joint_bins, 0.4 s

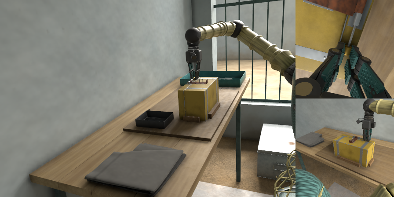R joints 143 53 54 111 -60 -88 -15, 639 -288 194, 0 1 -100, 89 -46 0, 12. Torso joints 412. Base. Camera 885 1210 529, 3 -96 -28, -100 0 -10

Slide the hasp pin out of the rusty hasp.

130 131 127 130 127 127 127 0 128 128 128 128
